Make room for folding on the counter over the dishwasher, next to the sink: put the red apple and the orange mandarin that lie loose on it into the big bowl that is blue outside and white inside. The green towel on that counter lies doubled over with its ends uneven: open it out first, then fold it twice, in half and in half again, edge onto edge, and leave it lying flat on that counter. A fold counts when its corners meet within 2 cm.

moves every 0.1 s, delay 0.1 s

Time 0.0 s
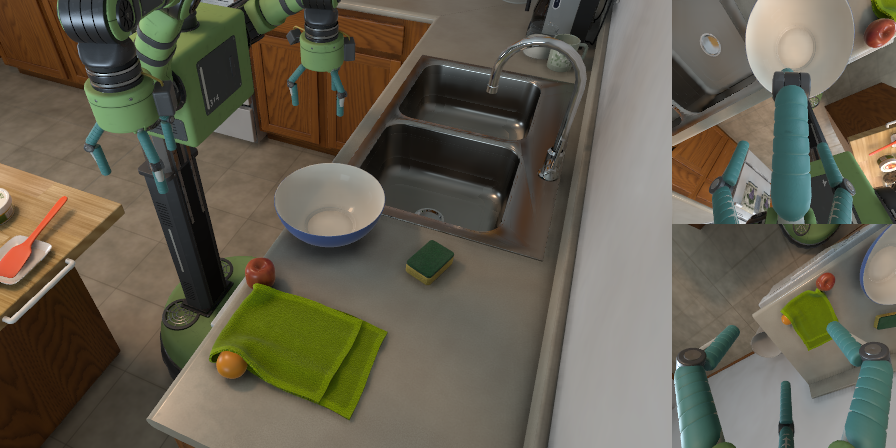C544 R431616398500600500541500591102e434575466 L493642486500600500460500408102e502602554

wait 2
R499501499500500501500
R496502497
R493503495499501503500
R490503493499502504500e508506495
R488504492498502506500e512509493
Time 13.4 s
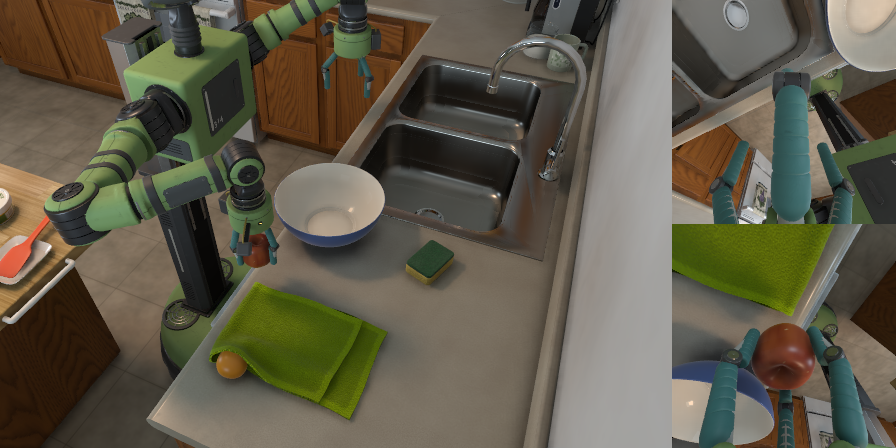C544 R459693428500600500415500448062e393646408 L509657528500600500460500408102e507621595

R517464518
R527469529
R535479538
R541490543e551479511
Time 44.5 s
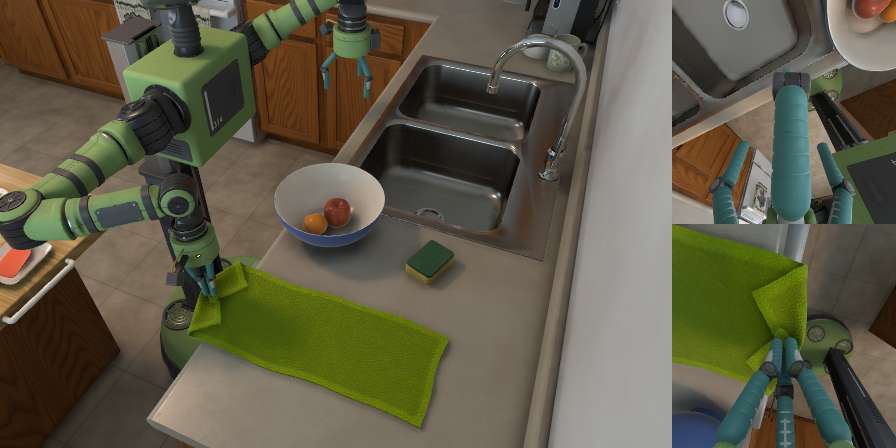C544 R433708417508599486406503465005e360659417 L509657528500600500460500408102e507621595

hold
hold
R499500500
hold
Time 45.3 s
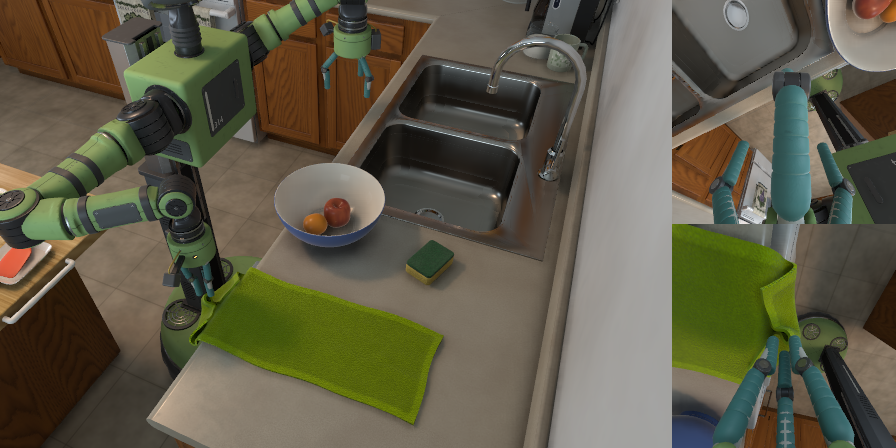C544 R431709418506599488406502465018e358659418 L509657528500600500460500408102e507621595

R502494499
R505488498
R509481496
R520473491499500499500
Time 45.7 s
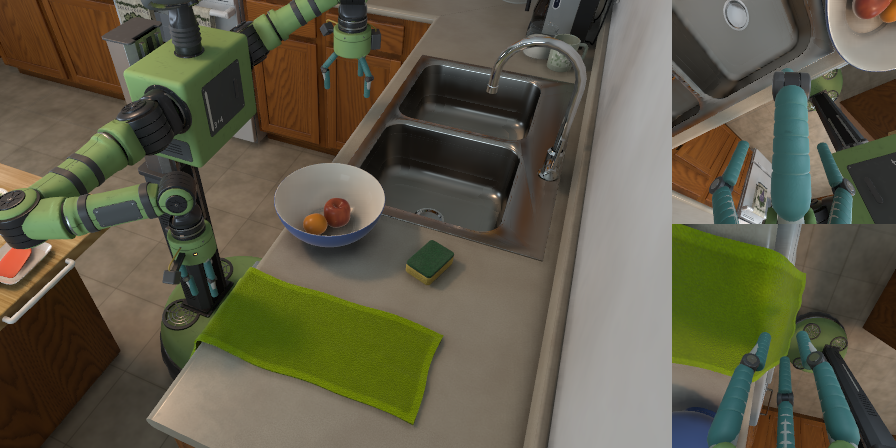C544 R433706417506599488406502465036e359658418 L509657528500600500460500408102e507621595

R532470487499500498500
R546476481497500495500
R554485477494500492506
R559493475492500490500
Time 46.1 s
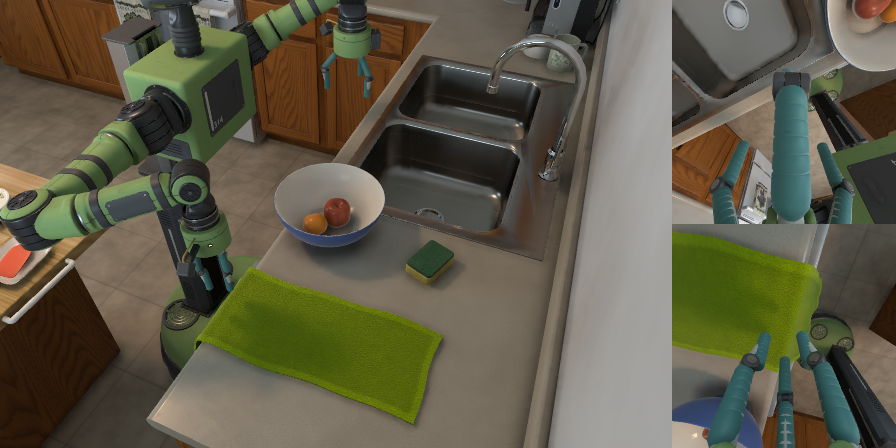C544 R445697412510598486406504465036e369655413 L509657528501600500460500408102e507621595

R560496475491500488513
R561498475491500488500
R561499475491500487507e535492494
R562499475491500487500e534492495
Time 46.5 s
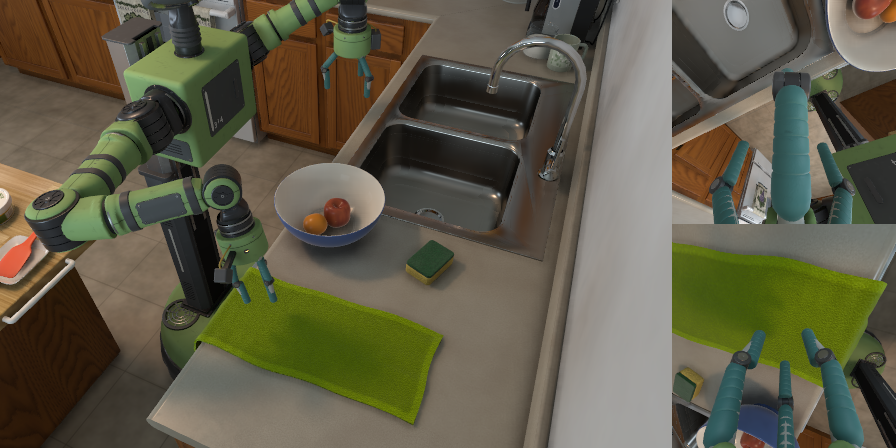C544 R466695404523594476407513464052e382651409 L509657528501600500460500408102e507621595

R562499474491500487507e536491497
R561499474491500487500
R560499475491500487507
R558499476491500488500
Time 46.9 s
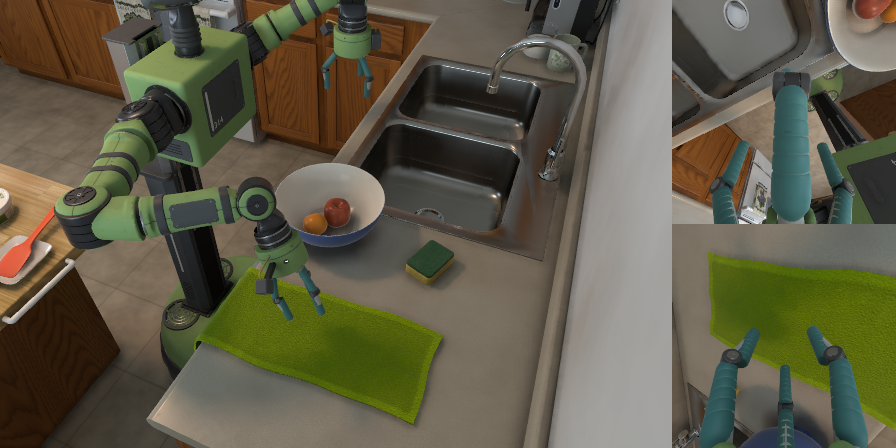C544 R488695395536587467410523463065e396648407 L509657528501600500460500408102e507621595

R554500478492500489500
R544500482493500491500
R531500487495500493500
R517500492497500495500
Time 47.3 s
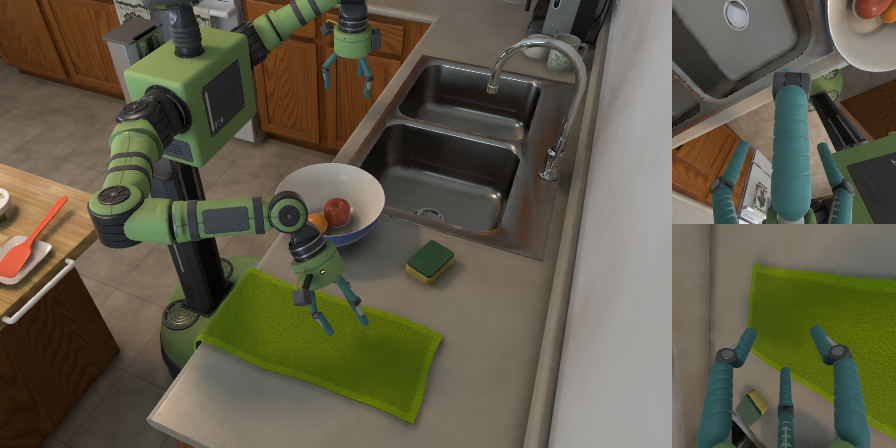C544 R506695388546579459413530461069e409648408 L509657528500600500460500408102e507621595

R506499496498500497503
hold
hold
R500501500
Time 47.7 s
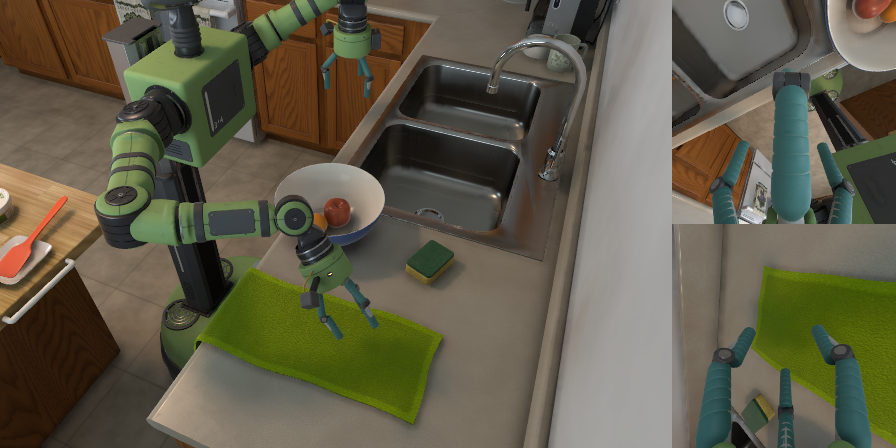C544 R509694386549576458414532460072e411649408 L509657528500600500460500408102e507621595

hold
hold
R500500500
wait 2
R505507496500499500500
R510515491
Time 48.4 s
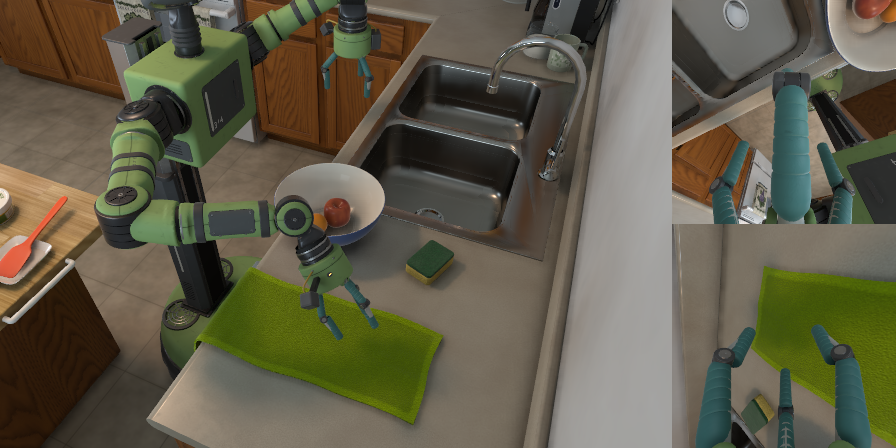C544 R509694386549576458414532460072e411649408 L509657528500600500460500408102e507621595

R514526487500498500500
R516531485500498500500
R513529488
R508523493500499500500
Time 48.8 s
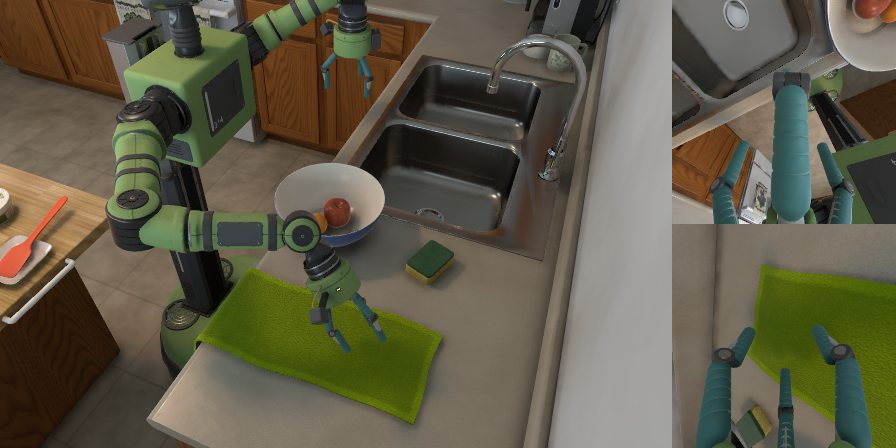C544 R513702382549577459415532458072e415652409 L509657528500600500460500408102e507621595

R503517498e505503502
R502514499
R509509496498500498500
R519504492496501495500
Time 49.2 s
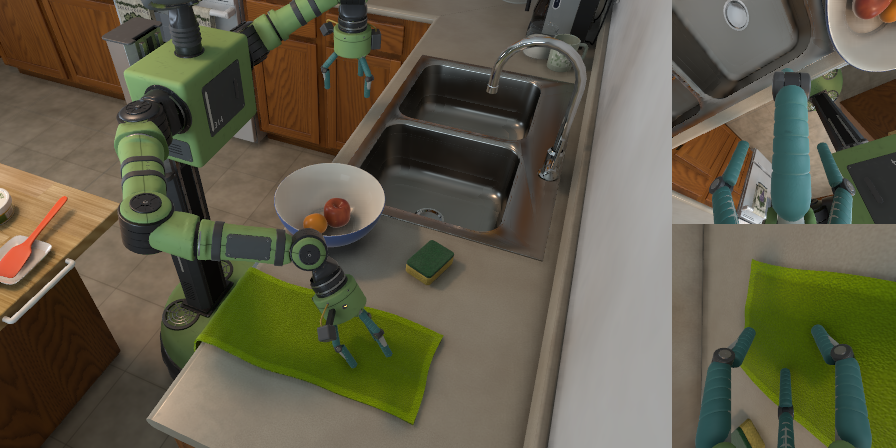C544 R515709381549577459415532458072e418654410 L509657528500600500460500408102e507621595

R529502487494502493500
R537502483493502492500
R542502481492502491500
R544502480491502491500
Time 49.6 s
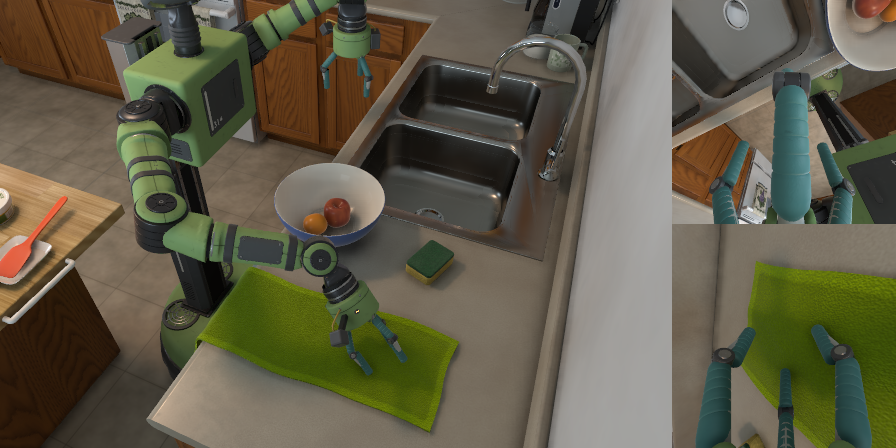C544 R524709377554570454417536457072e425656412 L509657529501600500460500408102e507621595

R543502480491502491500
R542502481492502491500
R537502483493502491500
R531502486494502493500
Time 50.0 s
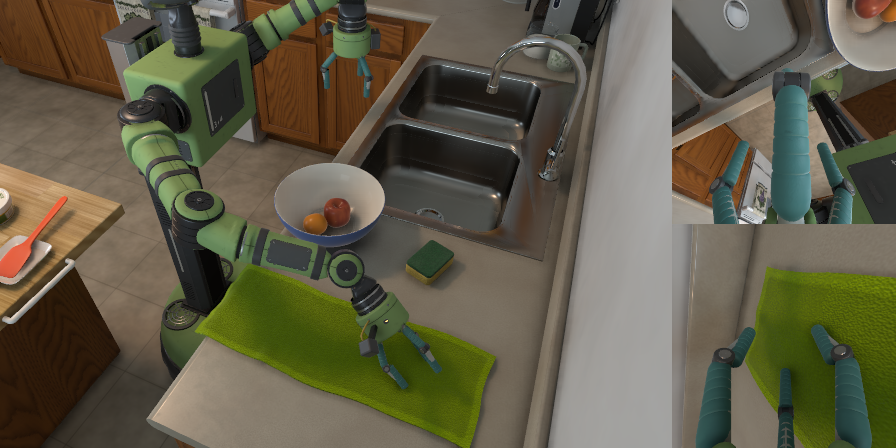C544 R539709370560559446420540455072e439661420 L509657529501600500460500408102e507621595

R519502491495502495500
hold
hold
R501503499500500500500
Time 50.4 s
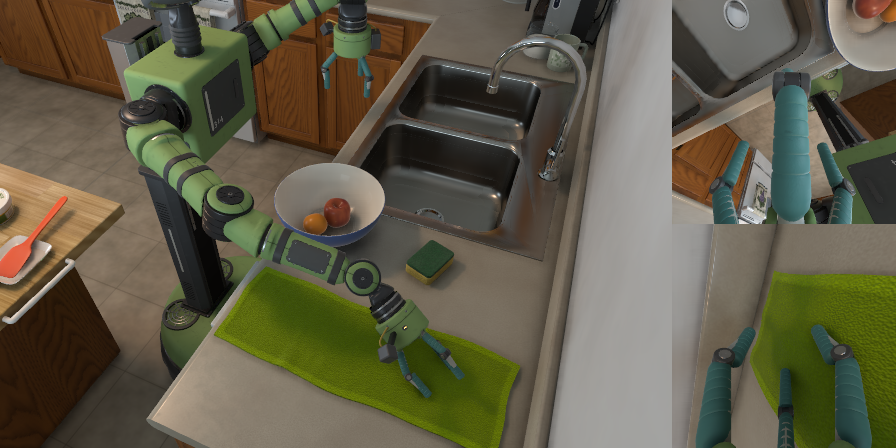C544 R547709367563551442422543454072e448665427 L509657529501600500460500408102e507621595

hold
hold
hold
R498494501
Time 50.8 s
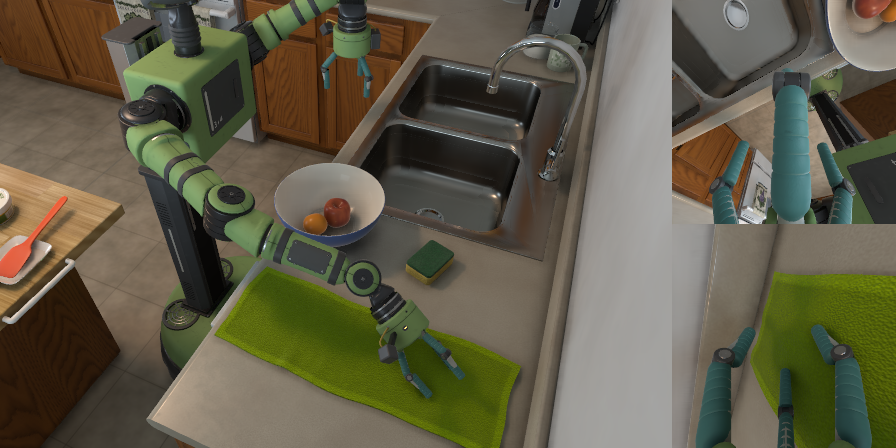C544 R547709367563551442422543454072e449665428 L509657529501600500460500408102e507621595

R494484502
R487469505e474477476
R478459509501500501500e464469472
R465461517503499504500e455468469 Le500498501
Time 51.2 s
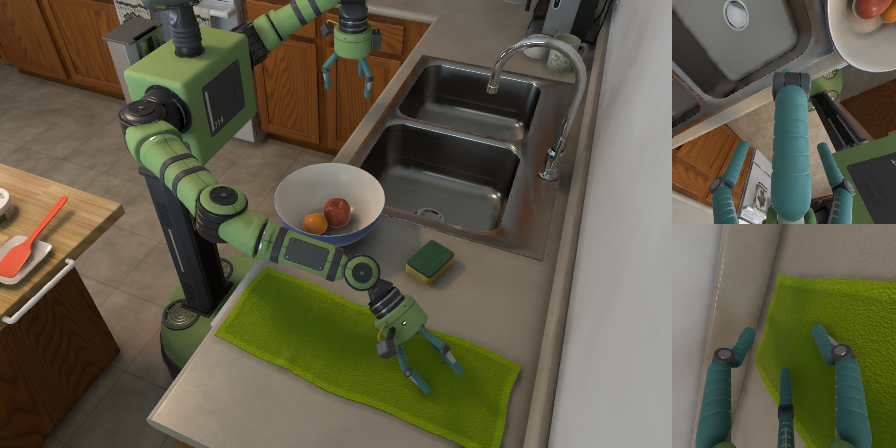C544 R546704367563551442422543454072e445662424 L509657528500600500460500408102e507621595

R454472523506497508500e449472471 Le499498501
R446486527509496512500e448477476
R442495528510495515495
R441500530511495517500
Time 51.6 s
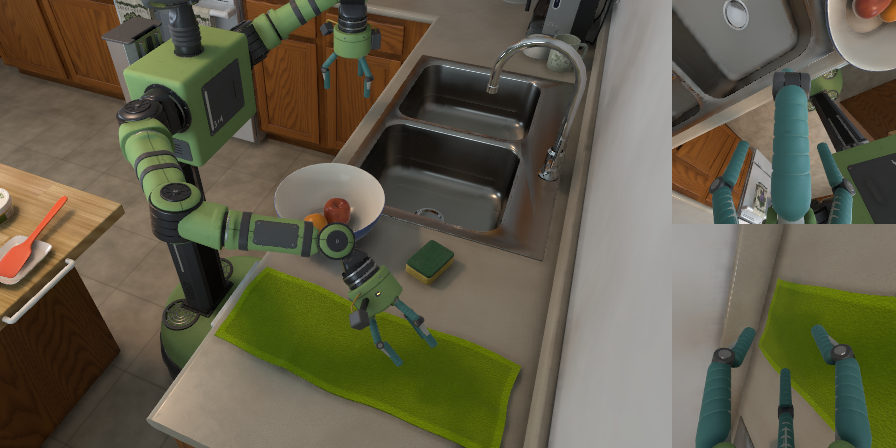C544 R531693374560559446420540454072e428651413 L509657529500600500460500408102e507621596

R441502531512494517491
R441503531512494517500
R440504531512494517496
R440504530511494517500e465494496
